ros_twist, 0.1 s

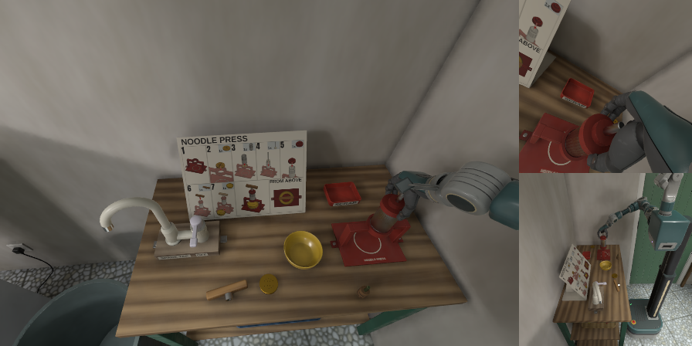R 455 -396 1028, -1 1 -100, 99 -15 -1, 59, tips 16 7 125, 24 81 125, 7 80 126, -10 41 57, -22 41 52. Base. Camera 131 -11 1543, 66 -5 -75, -7 -100 0

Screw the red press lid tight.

twist: {linear: {x: -0.005, y: -0.003, z: 0.000}, angular: {x: -0.01, y: 0.00, z: -1.91}}
gripper: {position: 0.044}
thumb: {thumb_x: 0.000, thumb_y: 0.000, thumb_z: 0.000}
index: {index_x: 0.000, index_y: 0.000, index_z: 0.000}
middle: {middle_x: 0.000, middle_y: 0.000, middle_z: 0.000}
ring: {ring_x: 0.000, ring_y: 0.000, ring_z: 0.000}
little: {little_x: 0.000, little_y: 0.000, little_z: 0.000}
cmd_vel: {linear: {x: 0.000, y: 0.000}, angular: {z: 0.00}}
